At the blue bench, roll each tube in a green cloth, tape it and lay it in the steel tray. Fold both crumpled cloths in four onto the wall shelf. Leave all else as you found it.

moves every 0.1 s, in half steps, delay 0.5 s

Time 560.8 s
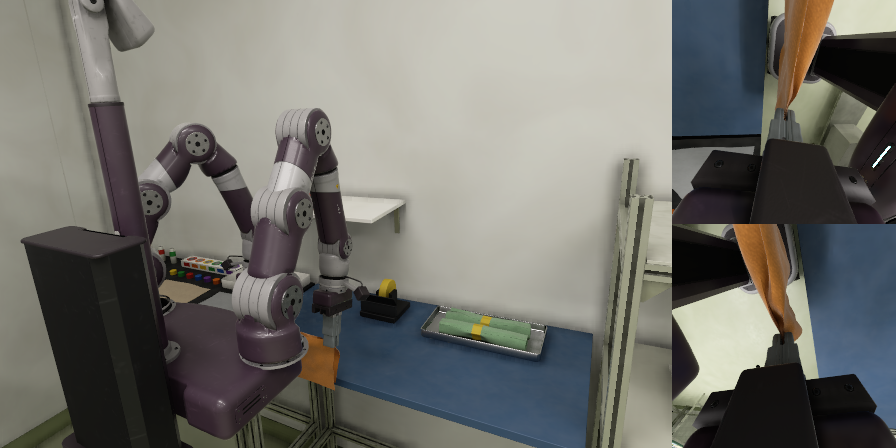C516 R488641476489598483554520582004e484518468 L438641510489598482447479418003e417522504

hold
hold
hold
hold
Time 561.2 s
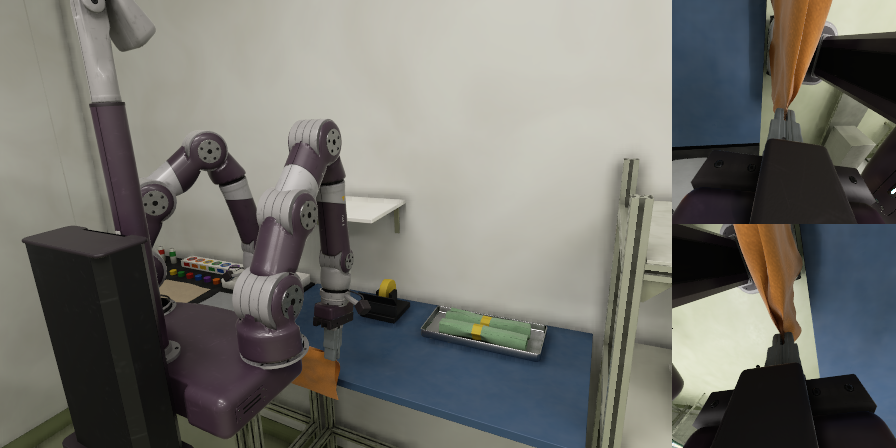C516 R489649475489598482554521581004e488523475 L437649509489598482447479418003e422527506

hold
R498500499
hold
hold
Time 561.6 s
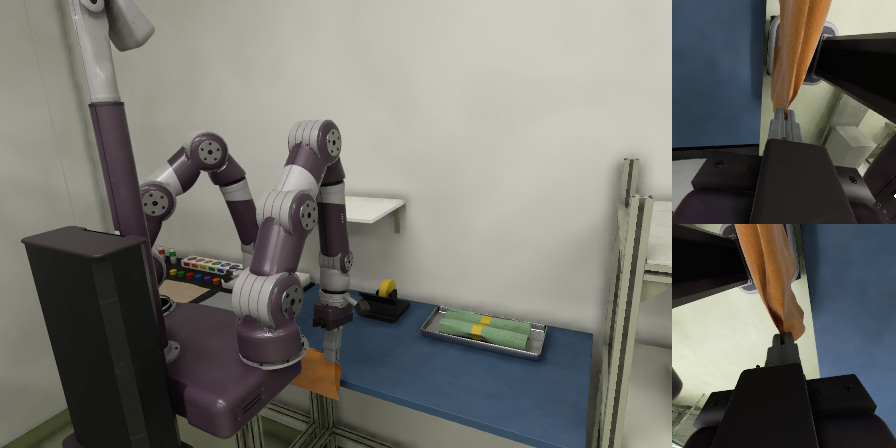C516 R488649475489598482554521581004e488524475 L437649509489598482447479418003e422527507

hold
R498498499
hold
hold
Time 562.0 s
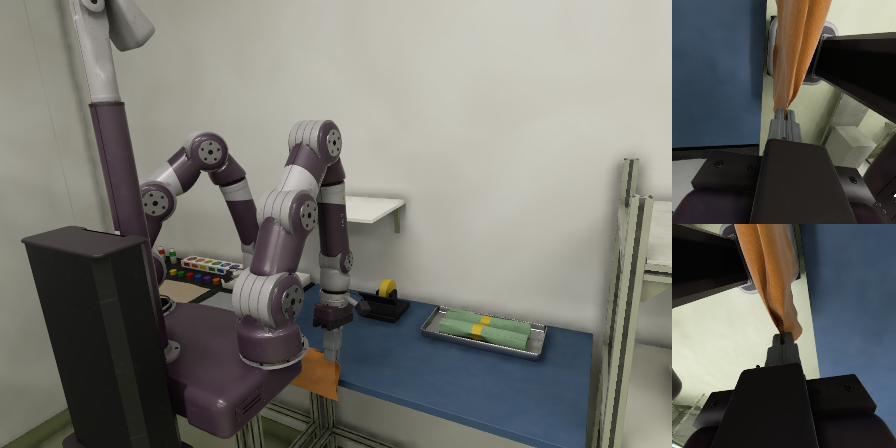C516 R488649475489598482554521581004e488524476 L437649509489598482447479418003e422527507

hold
R503504505 L503504505500502500500
R507512513503500497500 L508512512501502498500
R512518520505500497500 L514518521505500497500
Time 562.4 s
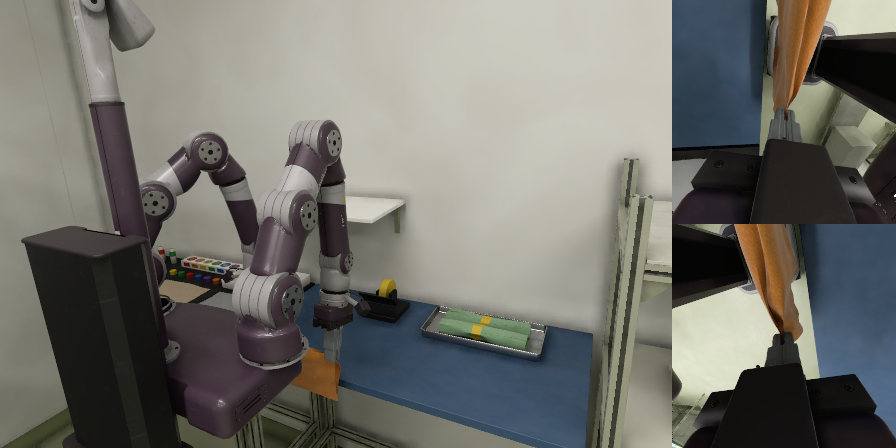C516 R488649475489598482554521581004e488524476 L437649509489598482447479418003e422527507

R516522525505500497500 L517524527507500495500
R519524528507500495500 L519524531507502495500
R517522529507502495500 L519522531507502495500
R519520531507502495500 L519520531507502495500
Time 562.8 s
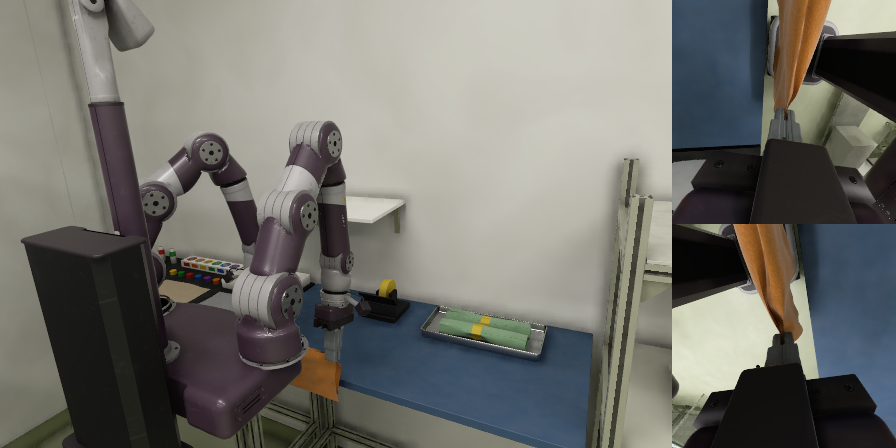C516 R489650476489598482554521582004e489524476 L438650510489598482446479418003e423528507

R519518528507502495500 L522520530507502495500
R520516529509502495500 L524518534508502496500
R520514529509502495500 L524514534508504496500
R522512530508504493500 L525512536509504495500
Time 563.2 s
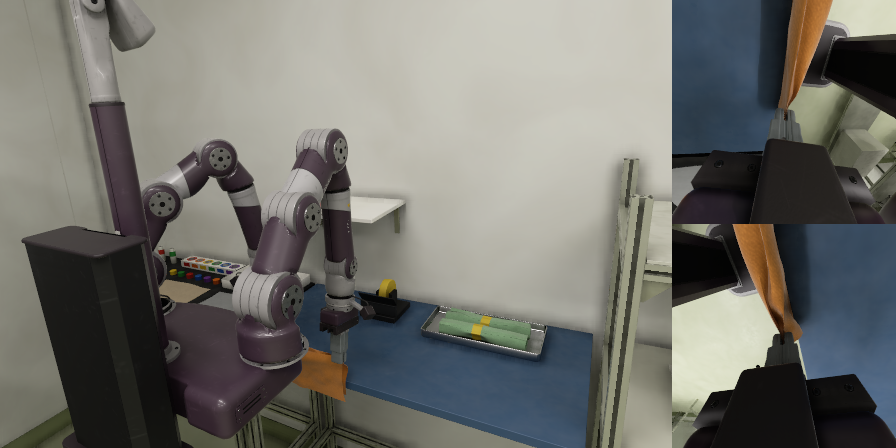C516 R493655482492599486555516582004e491528480 L442655516492599486445484418003e426532511

R522512530508504493500 L527512537509504492500
R522510530509504495500 L527510540508504493500
R522508530508506496500 L527510540508506496500
R520508529505506497500 L528508538508506496500
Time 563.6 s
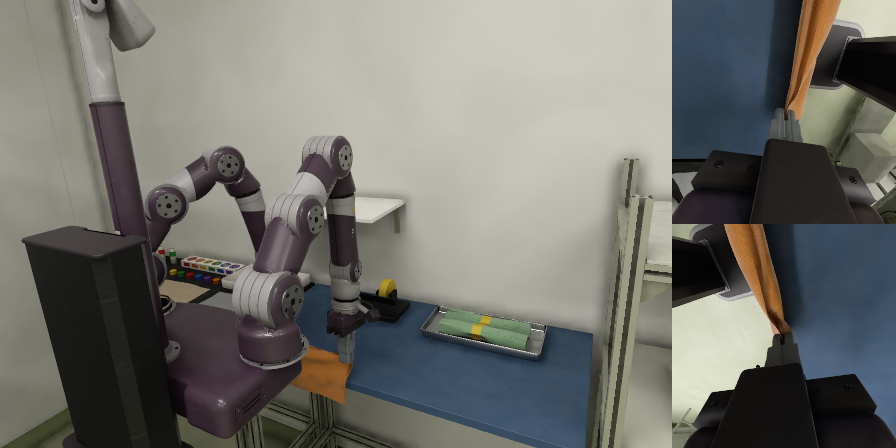C516 R498660489496600492557509582004e494533484 L448660524495600492443490419003e430537515

R521508528505504497500 L526508534505504497500
R520506526 L523506532503504497500
R518504525501504498500 L523504532501504498500
R518504525500504500500 L522504530
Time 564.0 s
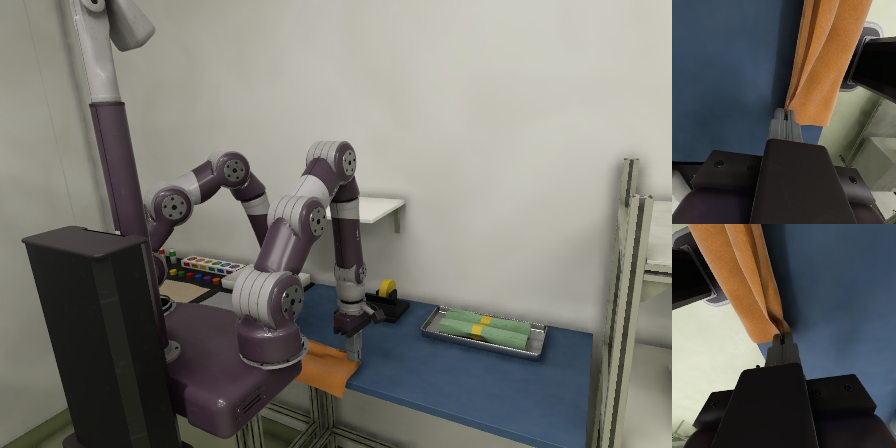C516 R503662496499600498560502580004e496536486 L454662533498600497440497420003e432541518

R518502525 L523504529501504498500
R517502524501502498500 L523502529
R516502521501504498500 L520502526
R512502517 L515502520500502500500
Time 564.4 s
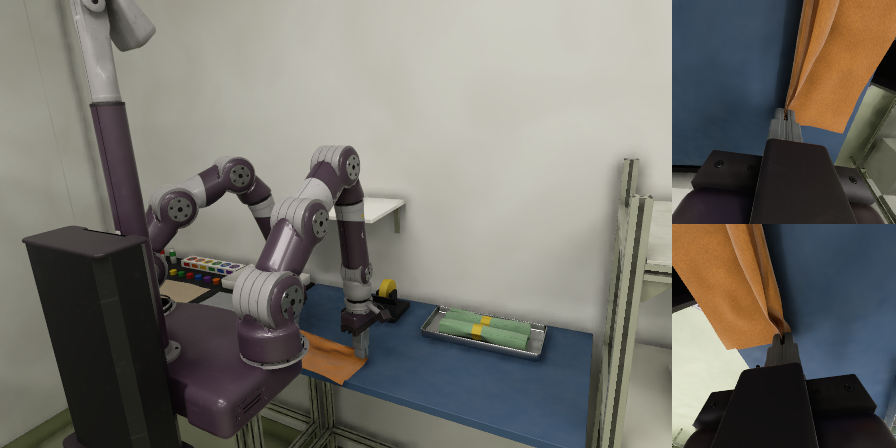C516 R507664501500600500561500579004e497538487 L459664539500600499438499422003e433544520

R508500512 L510500513
R505498507 L505500507
L500498500
hold
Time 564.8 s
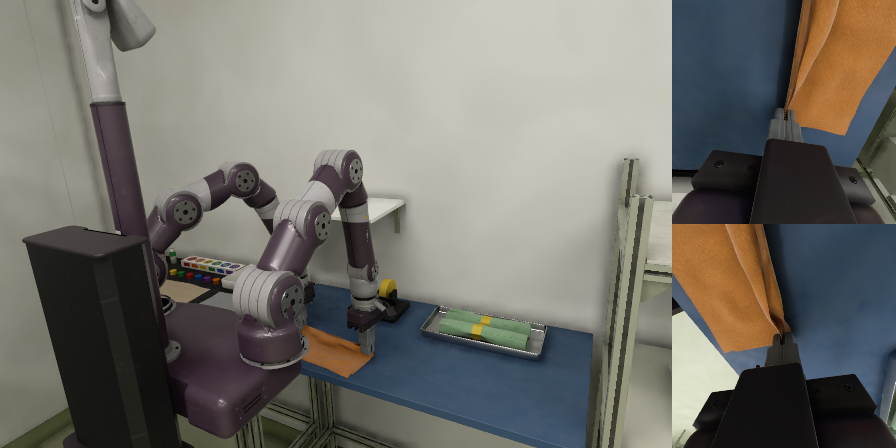C516 R511665507500600500563500577004e499540489 L464665546500600499436500423003e435547523

hold
hold
hold
hold
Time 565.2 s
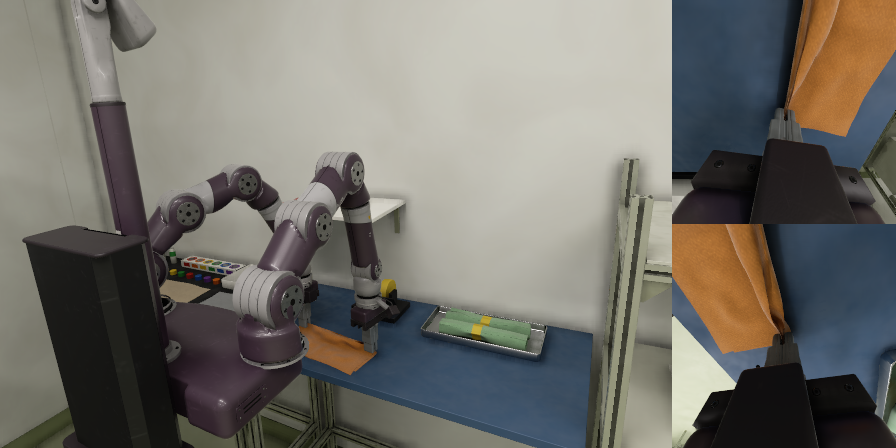C516 R513665509500600500564500577004e499542489 L466666548500600499436499424003e436550525

R500498503501500498507 L500498503504500498510
R505498507504500498526 L505500507505500497527
R510500510507500498500 L510500510507500495500
R512500514508500496500 L513500516508500496500
R515500520507500495500 L515498520508500496500
R516500521507500495500 L516498521507500495500
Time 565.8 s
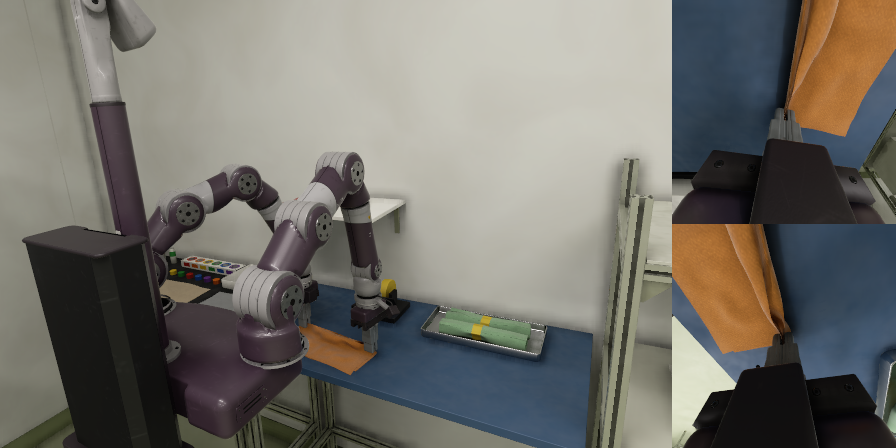C516 R513665509500600500564500577004e500542489 L466666548500600499436500424003e436550524

R516498521505500497500 L516500521505500497500
R515496517505500497503 L513500518504500498500
R510492513505500497500 L510492513505500497500
R505486507504500498506 L503484505505500497506
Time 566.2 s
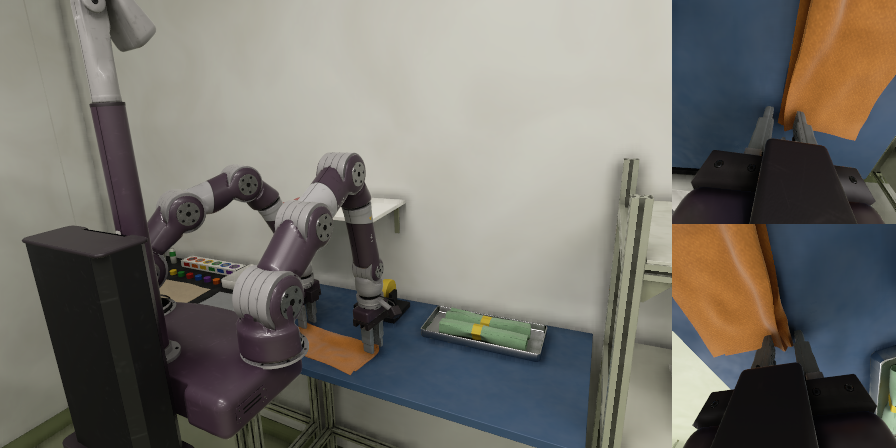C516 R515666512502600504564495577030e500542489 L468666551502600505436505424030e436550524

R499472502503500497500 L502472501
R495462496501500498509 L497462497501500498509
R489460488499500502500 L489460488497500500500
R482464478495500503505 L481464479495500503505
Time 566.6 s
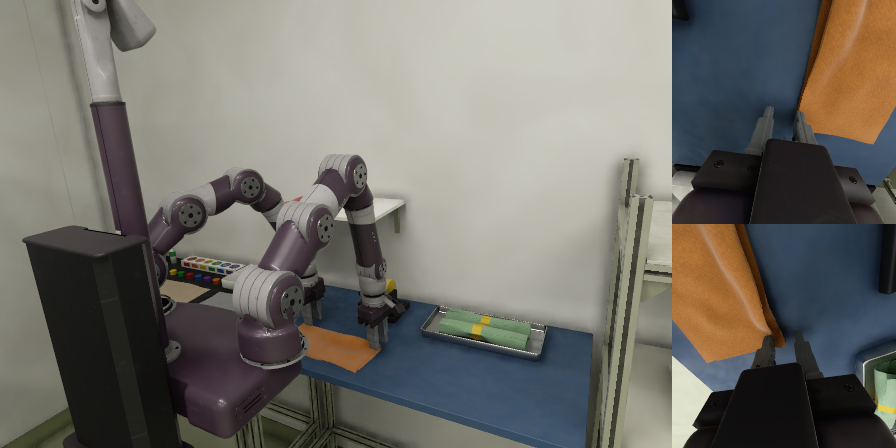C516 R519666516505600508564490577033e501543490 L472666555505600508436509424030e437552525

R479472475495500503500 L479472475495500503500
R481480479495500503500 L482480478495500503500
R487490487 L487490487
L494496495
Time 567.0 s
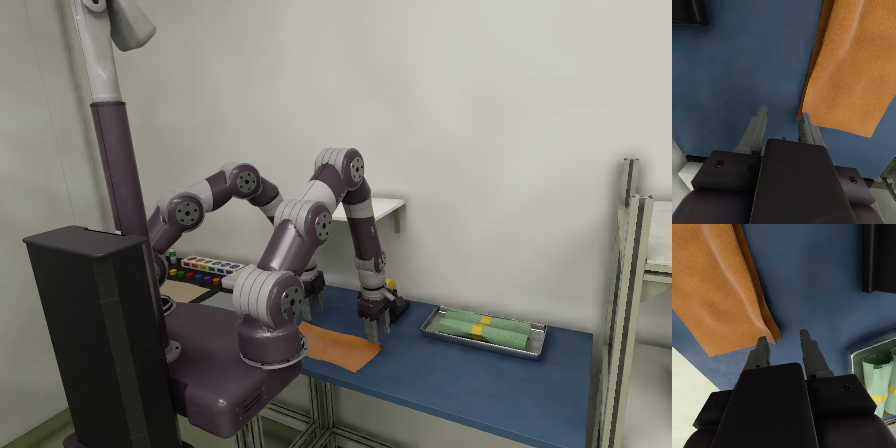C516 R519660517506599510563488576045e499539487 L472660556506599510436512424045e435548524

hold
R500498500
R497498500500500500491 L500498497500500500491
R484502500497500500500 L501502486499498502500
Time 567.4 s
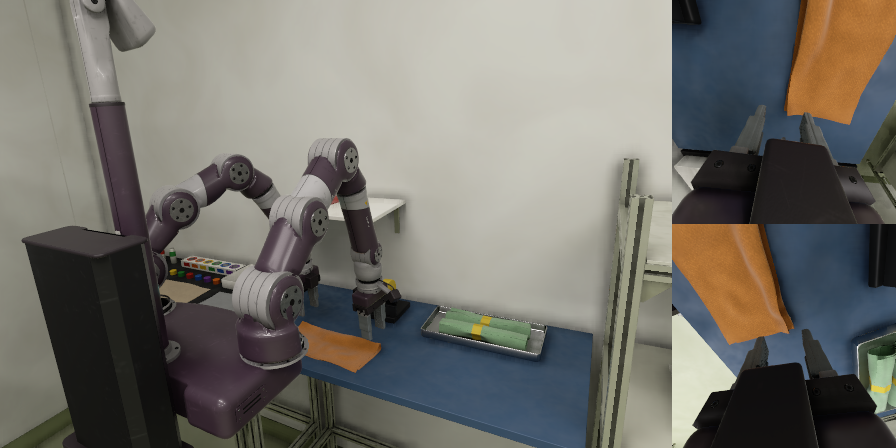C516 R515654512504600506564493577050e496534484 L468654551504600506436507424050e432542521

R471506505496498502482 L503508471496498502482
R456512510496496502500 L504514460496496502500
R447518511495494503487 L505516453495496503486
R452520508 L505518455495496503500
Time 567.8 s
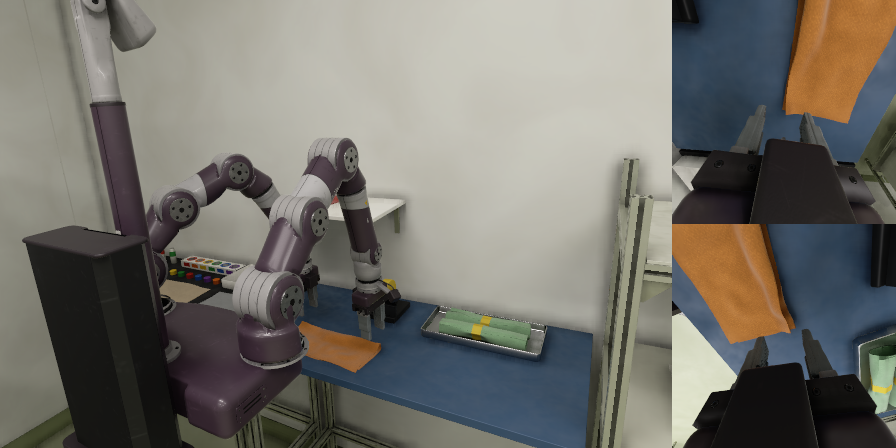C516 R515655512504600506564493577049e496534484 L468655551504600506436507424048e432542521

R463520504497496503500 L505520465496496502500
R472520503 L503522474497496500500
R479522501499498502491 L502522478497496500492
R483522502497498500500 L503522484
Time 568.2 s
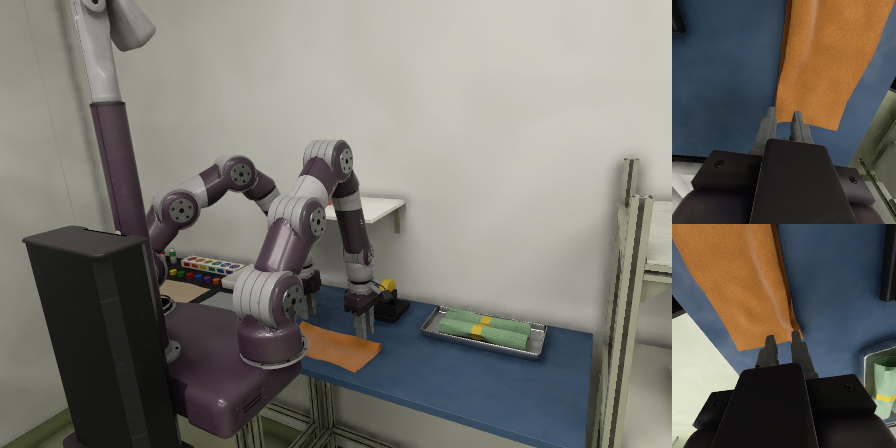C516 R508657514503600503562496578010e494535486 L470657545502600504437504422010e434543519

R487522500 L502522488
R490518500 L499518492498500499500
R496512499 L498512496
L498504499
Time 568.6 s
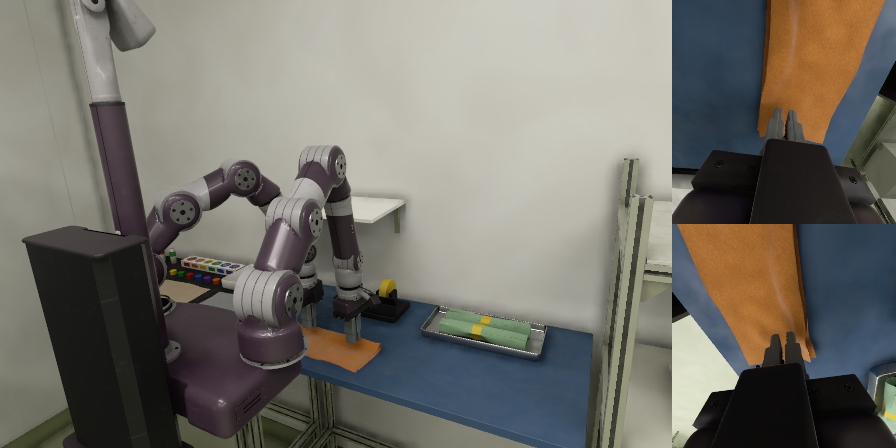C516 R501662515501600501560499580000e490539492 L471662537500600501440500420000e438546517

R498500499 L498500499500500500500
hold
hold
L498500499
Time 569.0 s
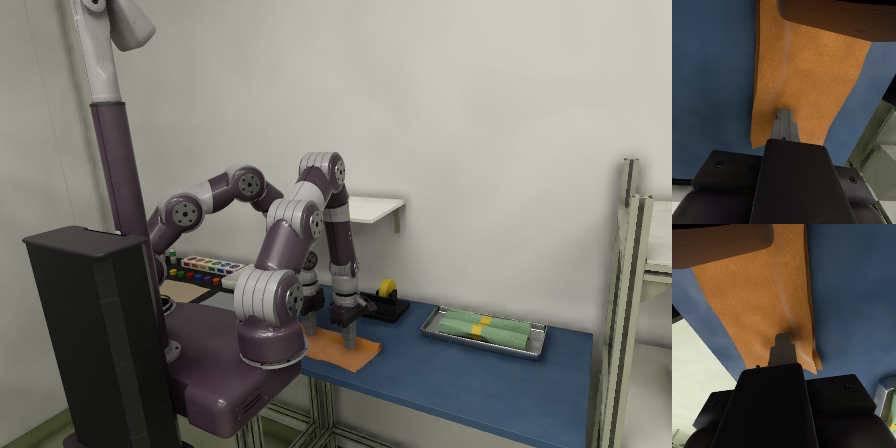C516 R499666515501600500560500580000e490542495 L471666536500600500440500420000e440549517

R498500499
L498500499
R498500499 L498500499
R498500499 L498502499
R498502499
R499502502 L500500500
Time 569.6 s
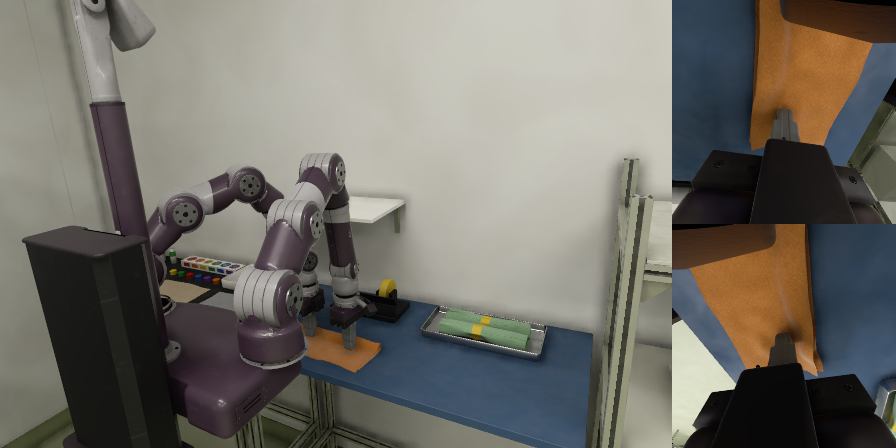C516 R499667515501600500560500580000e490543495 L471667536500600500440500420000e440549517

R500500503 L500500503
R503500505 L503502505
R505500507 L505502507
R507500508 L505500509
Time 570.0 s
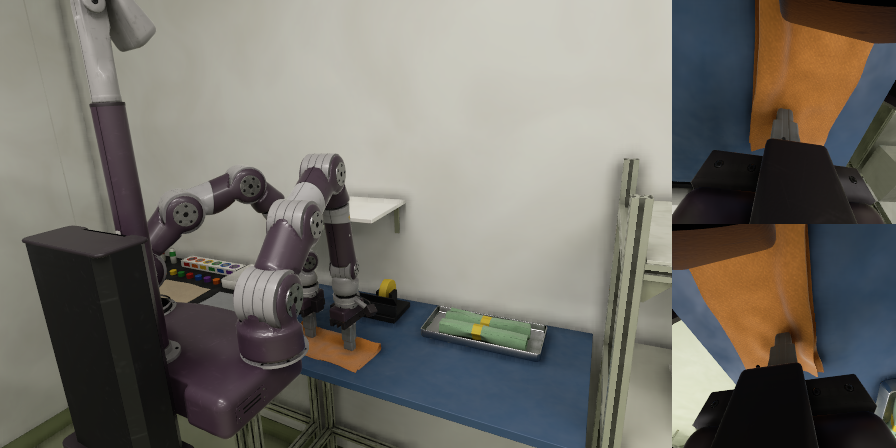C516 R499667515501600500560500580000e490543495 L471667535500600500440500420000e440550517

R505500509 L504500508
R505500509 L504500508
R504500508500498500500 L507500508
R503500505 L505502507
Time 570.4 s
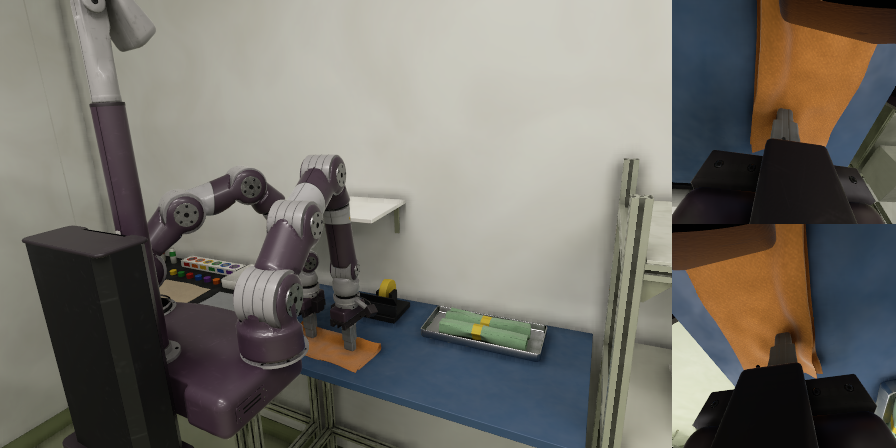C516 R500668516501600500560500580000e490544496 L472668536500600500440500420000e441551518

hold
hold
hold
hold
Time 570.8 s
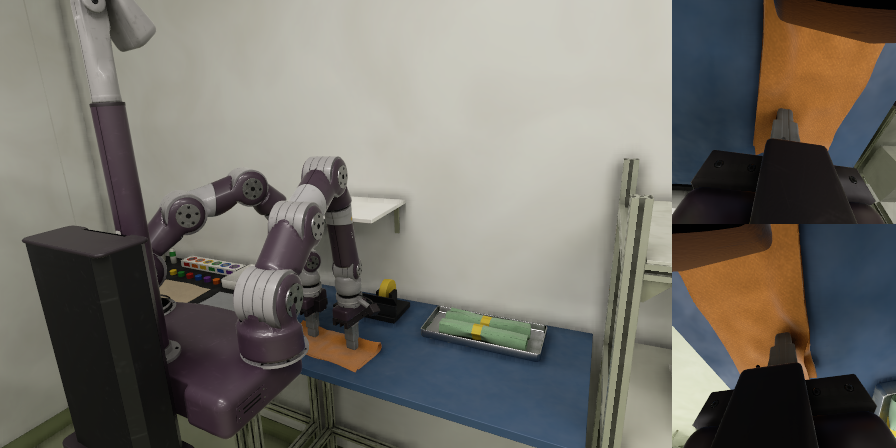C516 R501668518500600500560500580000e491545496 L473668538500600500440500420000e441552519

R500500500
hold
R498502499
hold
R498502499
L498504499
R500504500 L499504502
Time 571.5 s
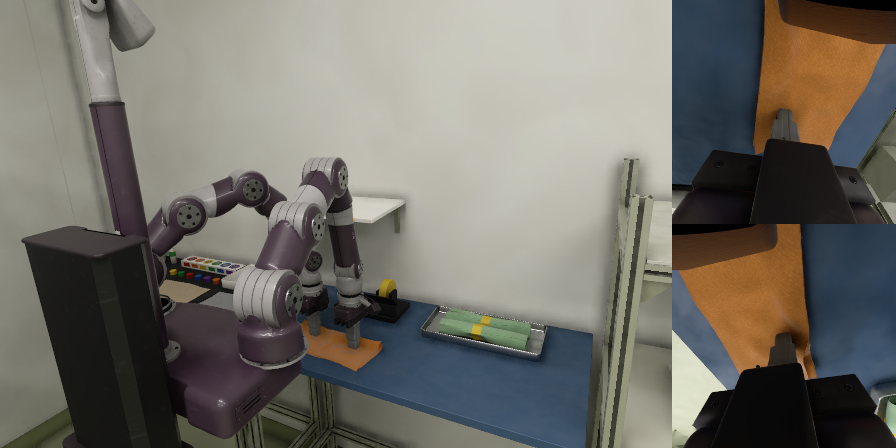C516 R502668519500600500559500581000e491545496 L474668539500600500440500420000e441552519

R500504503 L500502503
R503502505 L503502505
R507502508 L505502509
R507504508 L505504509
R505504509 L505502509
R505502507 L505502507
hold
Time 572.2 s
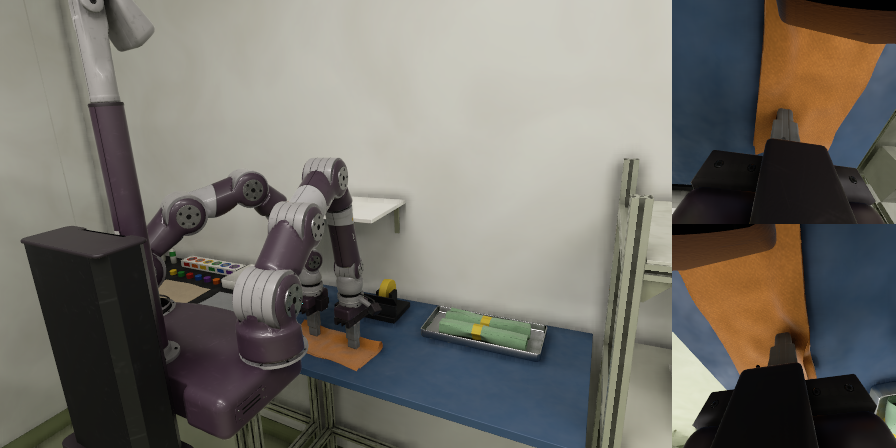C516 R502668519500600500559500581000e491545497 L474668539500600500440500420000e441553519

hold
hold
hold
hold
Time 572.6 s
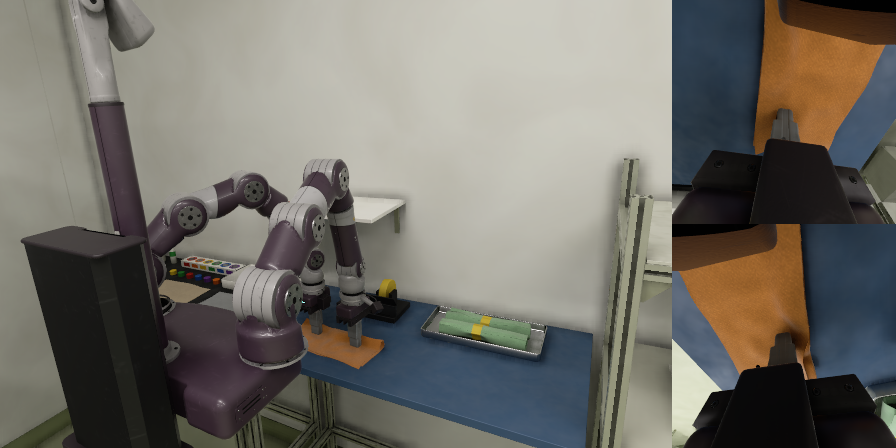C516 R504668521500600500559500581000e492546497 L476668542500600500440500420000e442554520

hold
R497502497500502500500 L497502497
R493502492 L494502495500502500500
R490502487500504500500 L492502491500504500500
R488502483500506500500 L492502488500506500500
R487502482500506500500 L492502488500506500500
R487502482500506500500 L490502490500506500500
R488502483500506500500 L489502488
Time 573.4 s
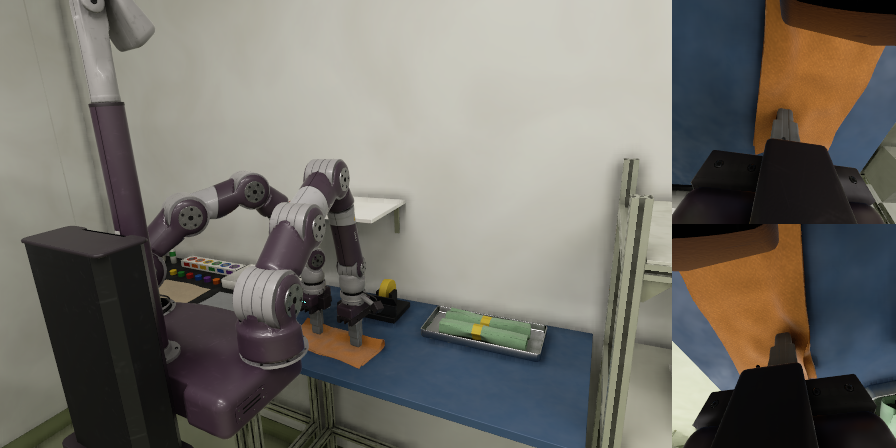C516 R504668521500600500560500580000e492546497 L476668542500600500440500420000e441554520

R488502483499506502500 L490502487500504500500
R487502484499506502500 L493502489500504500500
R489502488 L493502492500504500500
R493502492500502500500
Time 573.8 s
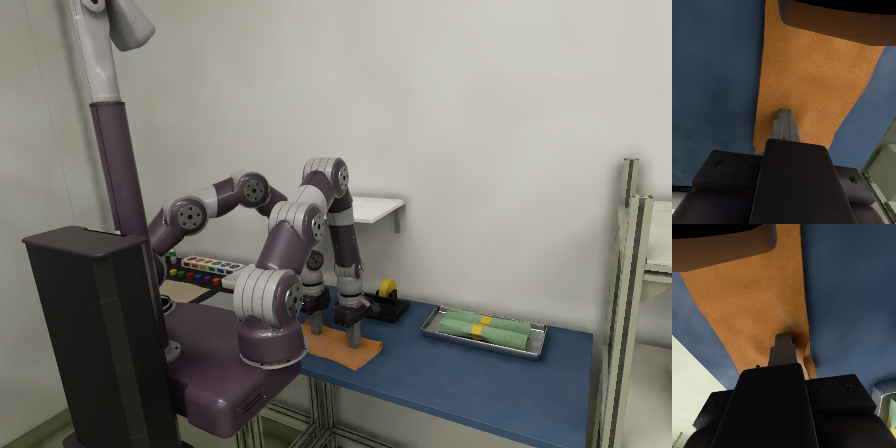C516 R502668519500600500562500578000e491545496 L475668540500600500437500422000e441553519

hold
L497502497499500502500
hold
hold
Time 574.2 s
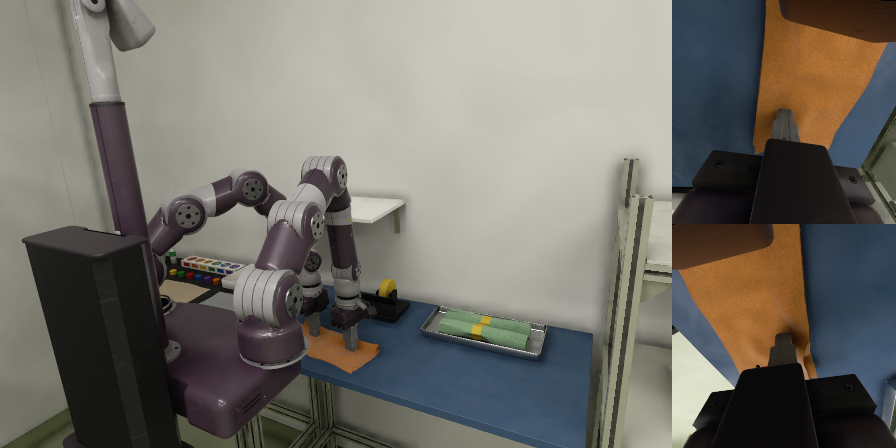C516 R500668516500600500566500575000e490544496 L474668538501600500435501424000e441552518

R500490500500494500510 L493490492500494500510
R502478504499488502500 L489478488500488500500
R505470509499480502500 L487472484500482500500
R506470512500474500507 L486472479499474502507
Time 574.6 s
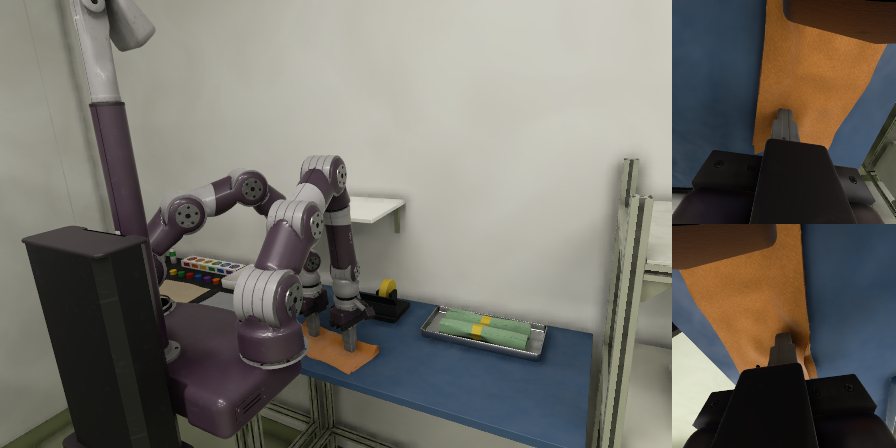C516 R499668515500600500566499575000e490544496 L473668538501600500434501425000e441552518

R506478512500468500500 L489478476499468502500
R504484514500466500506 L490484477500466500506
R503490515500464500500 L492490475500466500500
R500490516501464498506 L496490473500464500506
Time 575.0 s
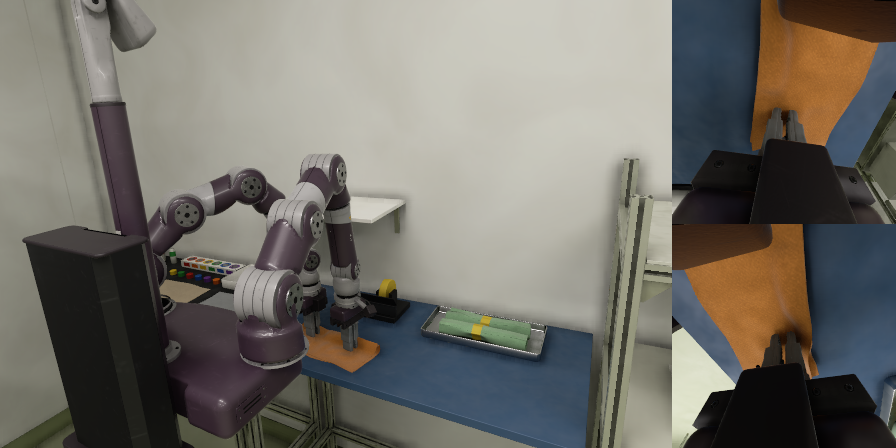C516 R500666516500600500562500579010e490541494 L472665537500600500439500421010e439548517

R497492513500464500500 L497492472499464502500
R497492513500466500507 L499492473500464500507
R497494513500466500500 L500496472500466500500
R496496512501464498506 L501496473500466500506
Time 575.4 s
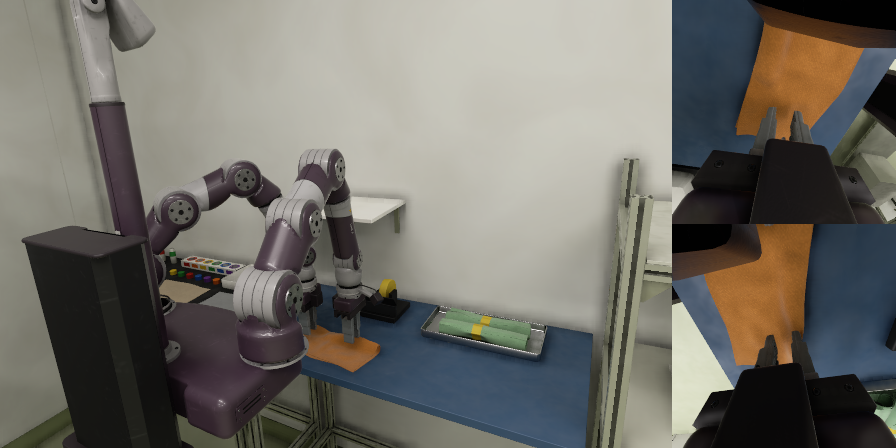C516 R501662518499600500544501590023e490540493 L470662532500600500456500410023e438545514

R494496511501464498500 L502496476500464500500
R494496508500464500505 L502498478498464499505
R492498507499466502500 L502498478498466499500
R489500507499466502505 L502500478500466500505
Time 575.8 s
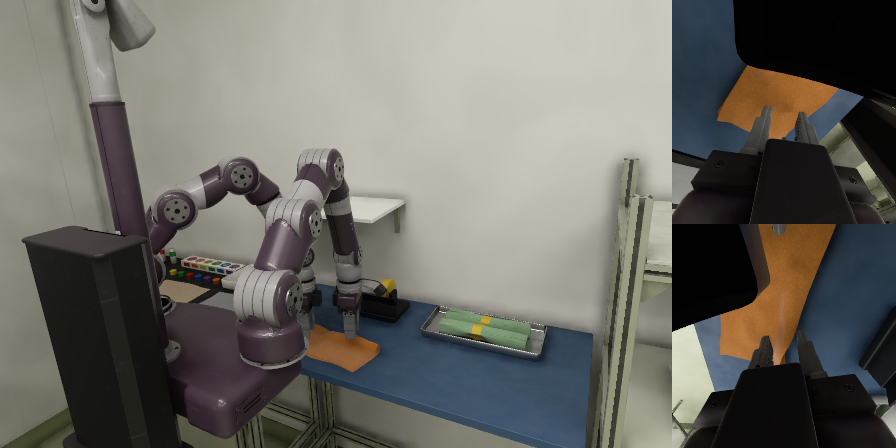C516 R501660522499600500519501598036e489540493 L470660527500600500481500402036e438542511

R487500507500464503500 L502500481500464500500
R485502506500464503505 L502502481498464499505
R485502506499466502500 L505502481500466497500
R484504507499466502505 L505504481501466498505
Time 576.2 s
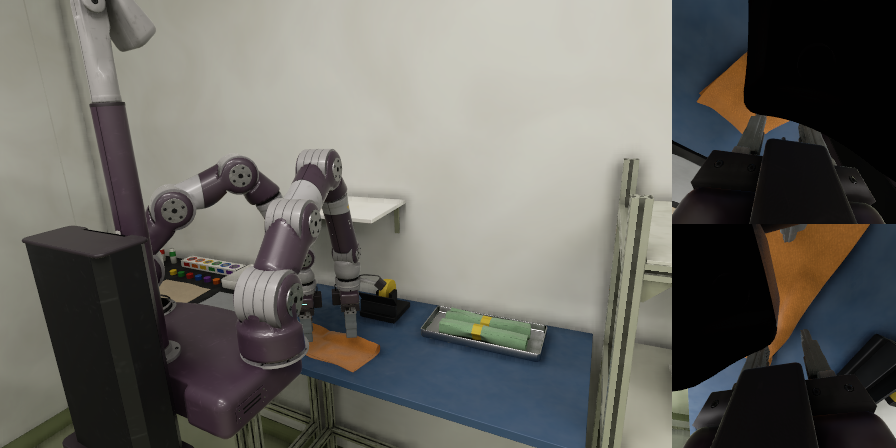C516 R501660524500600500492500600047e488540494 L471660522500600500508500400047e439542507

R482504509500464503500 L505504481500466500500
R482504509499464504506 L507506482500464500505
R482506509497466503500 L507506485500464500500
R482506509499468502500 L507506485500466497503
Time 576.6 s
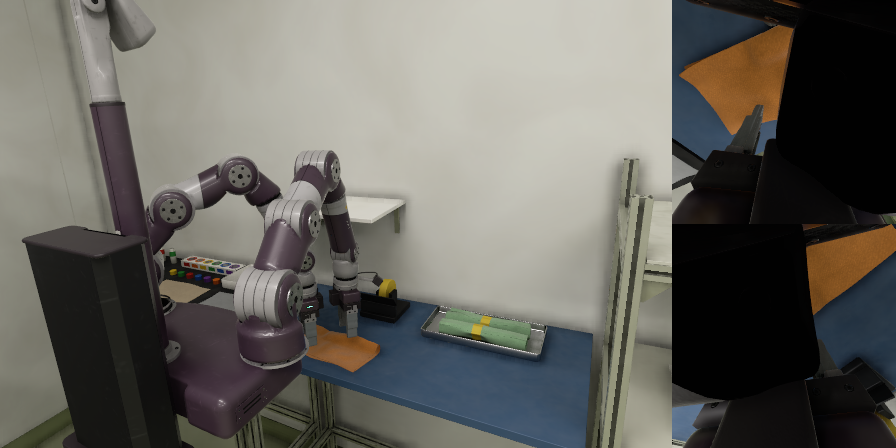C516 R498660526498600498463501593057e486541496 L472660517500600500537500407057e440542504

R484506507499472502500 L506506487500472497500
R486504504500480503500 L503504490500480500500
R493502502502490501500 L501502496500490500500
R497500500500496500503
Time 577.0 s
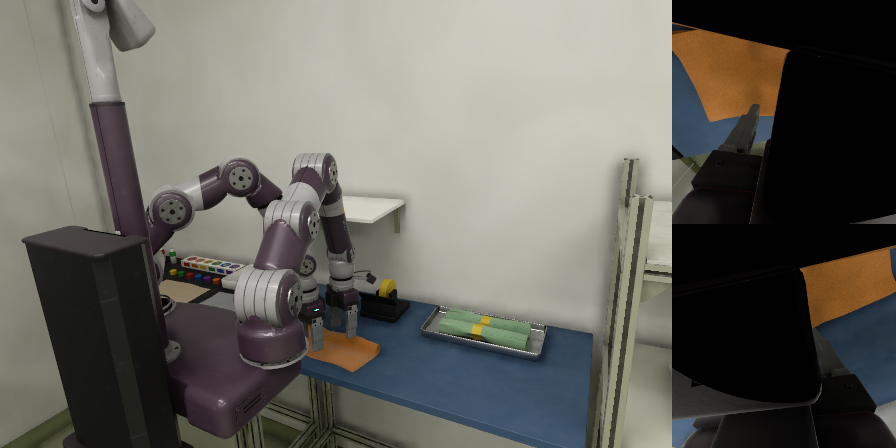C516 R495661528497600497443501582068e485543497 L473661514500600501557500418067e441542503

L498498499
hold
hold
hold
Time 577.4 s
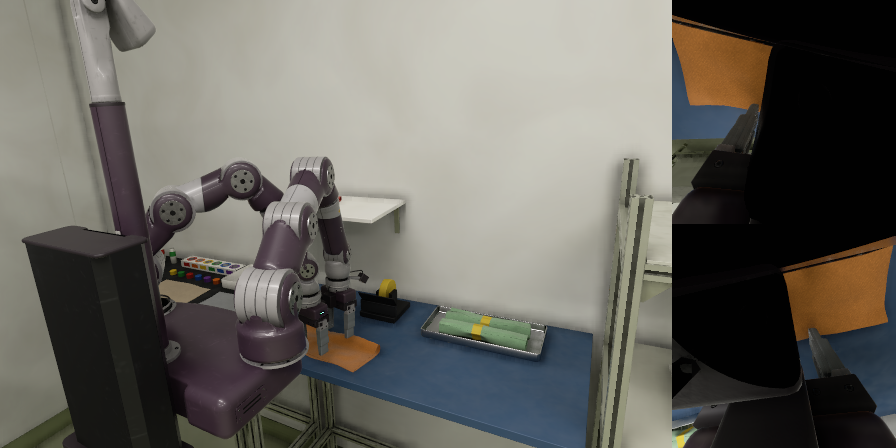C516 R492663530496600495427500568068e484545499 L475663512501600501573500432070e442544501

hold
hold
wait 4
R499506502501500498492 L499508502500500500493
R500514503501500498485 L497516503500500500486
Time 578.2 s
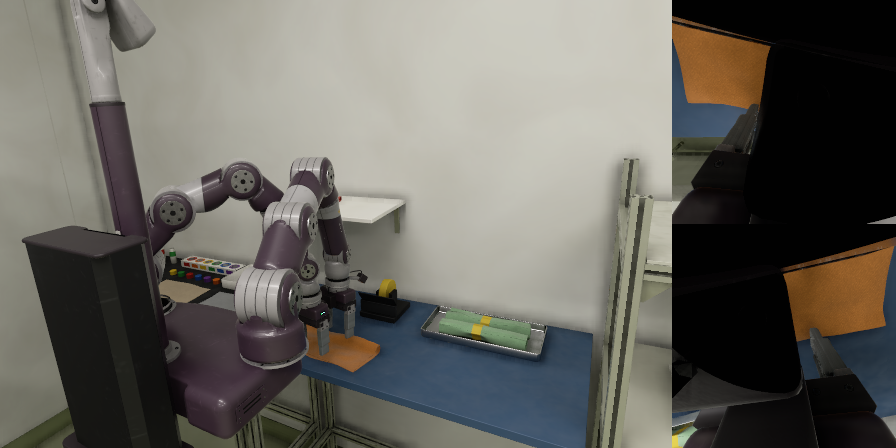C516 R492663530496600495426500567071e484545499 L475663511501600501574500433070e442544501

R500518503 L498518506
R502516504 L499516504
R500510503 L499510502
L497502500
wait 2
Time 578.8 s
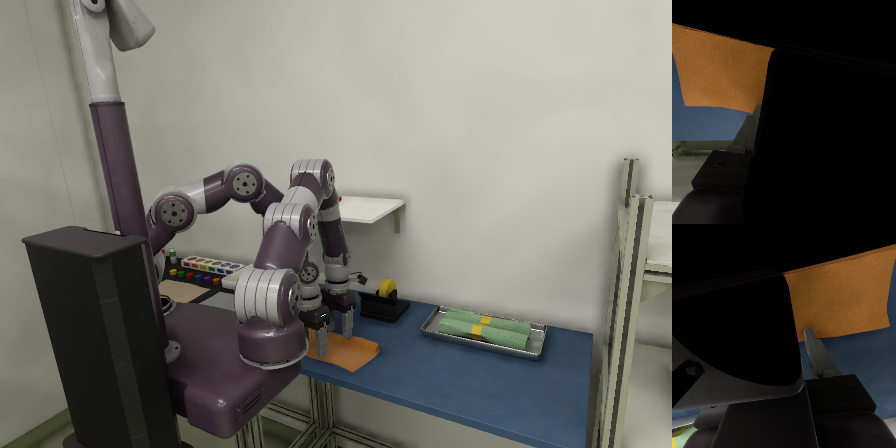C516 R492666530496600495426501567056e484547500 L475666512501600501574500433056e444546502

hold
hold
R498500499 L498500499
R498502499 L498502499
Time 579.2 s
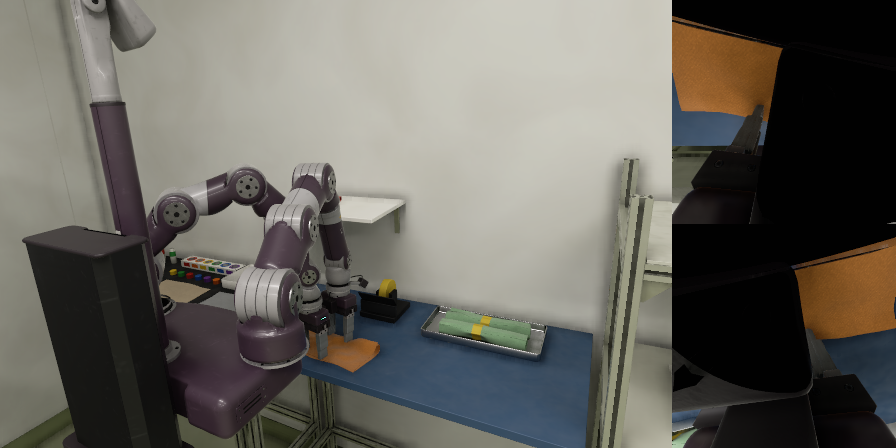C516 R492667531496600495426500567056e484549501 L475667513501600501574500433056e444547502

R498504499 L498504499
R498506499 L498506499
R498506499 L498506499
R498506499 L498506499
R498508499
R498506499
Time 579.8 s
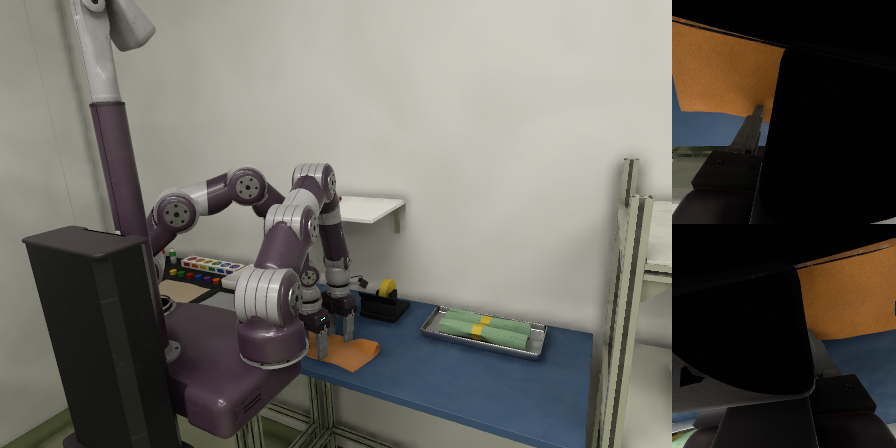C516 R492668531496600495426500567056e484549501 L475668513501600501574500433056e444548502

hold
hold
hold
hold
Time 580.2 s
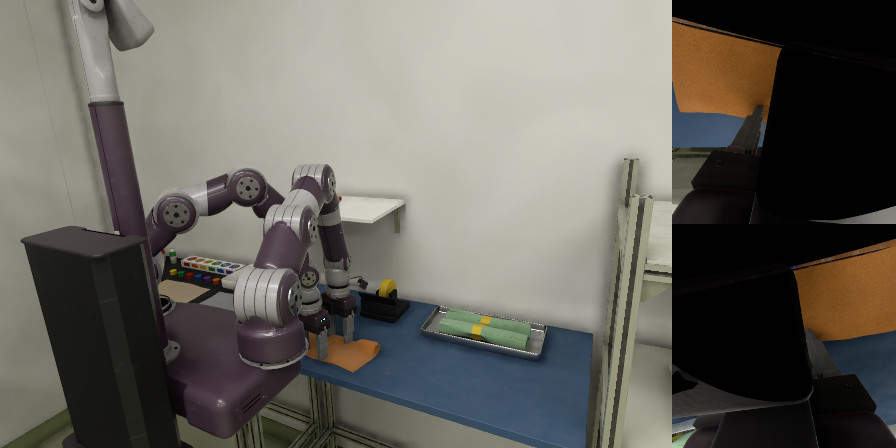C516 R492668531497600495426501567056e484549502 L475668513501600501574500433056e445548502

R498506499500500500492
R498504499
R498504499500500500494 L498506499500500500492
hold
R498506499 L498504499
hold
R498504499500500500494 L498506499500500500492
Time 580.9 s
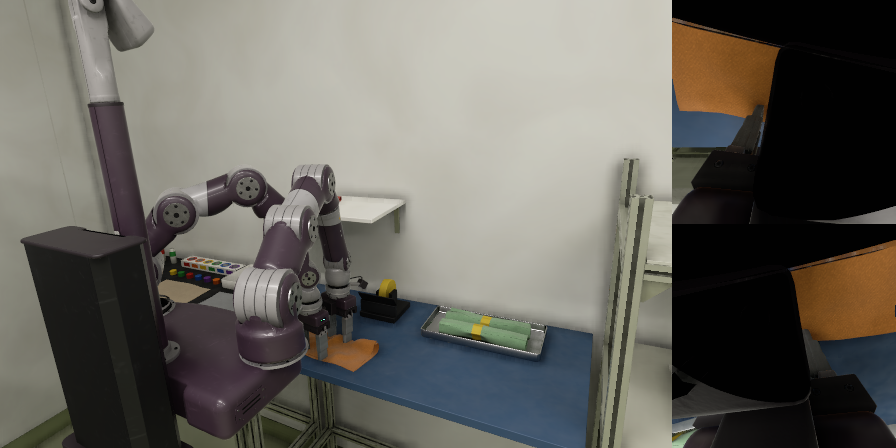C516 R492668531497600495426501567048e484549502 L475668513501600501574500433056e445548503

hold
hold
hold
R497506497500500500493 L498504499500500500491
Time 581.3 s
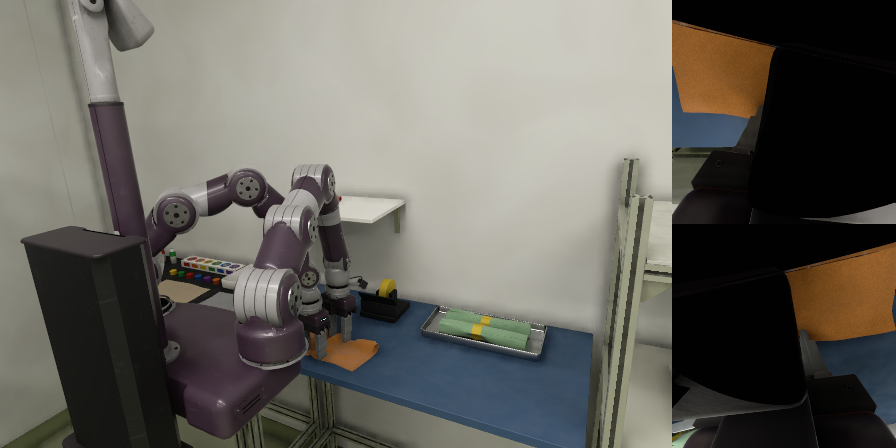C516 R492668531497600496426501567042e484549502 L475668513501600501574500433048e445548502

hold
hold
L496506499
hold
hold
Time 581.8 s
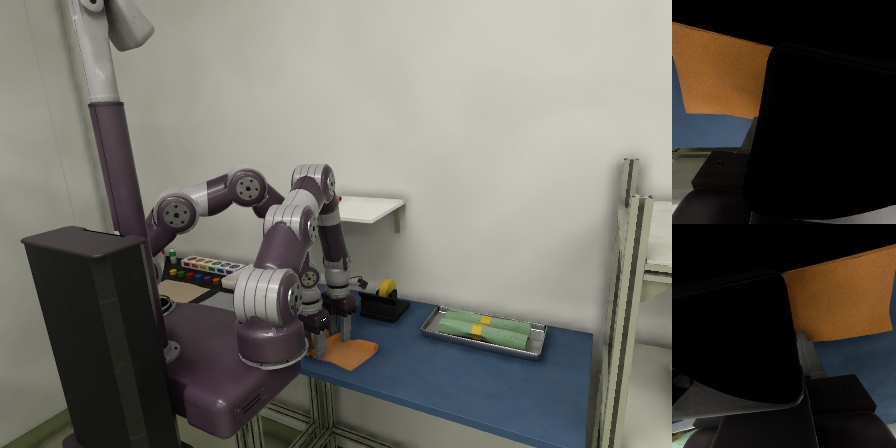C516 R492668531497600496426501567030e484549502 L475668513501600501574500433032e445548502

R498504499499500502492 L498506499500500500490
L498506499500500500490
hold
R498506499
R498506499500500500492 L496504499499500502493
hold
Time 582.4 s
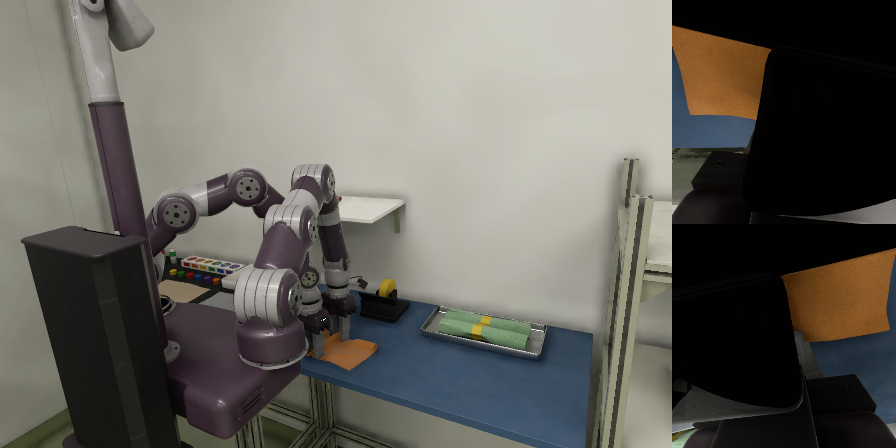C516 R492668531497600496426501567028e484549502 L475668513501600502574500433032e445548502

L498506499
R498504496
R498506496500500500492 L497506497500500500492
R498506499500500500492 L497506497500500500492
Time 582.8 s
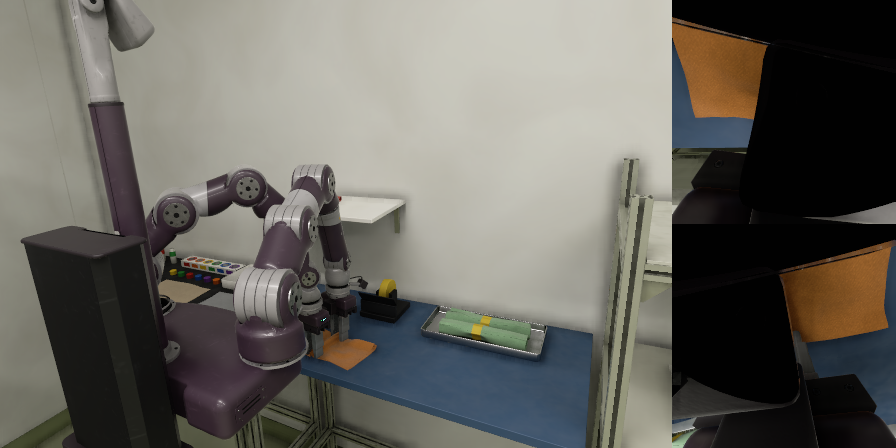C516 R492668531497600495426501568016e484550502 L475668513501600502574500432020e445548502

R498506499500500500494 L497506497500500500494
R498506499500500500494 L497506497500498500494
R500506497500500500495 L497506497500498500495
R500504497500500500495
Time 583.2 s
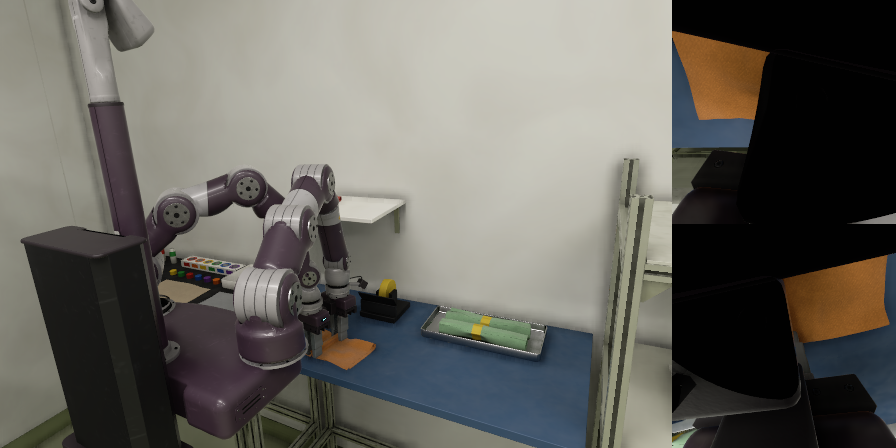C516 R492668531497600496426501568012e484549502 L475668513501600501574500432011e445548503

R498504499500500503495
R500506500
R500504500500500500500
hold
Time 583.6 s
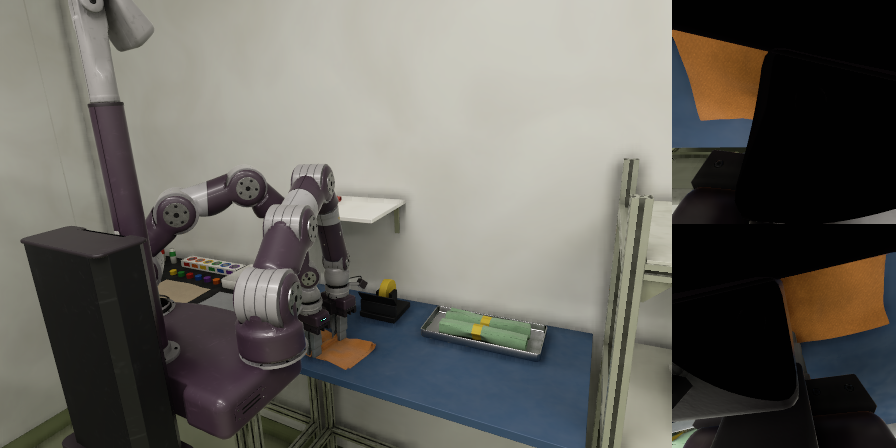C516 R492668531497600496426501568010e484549502 L475668513501600502574500433010e445548502

R498504499500500500490
hold
hold
hold
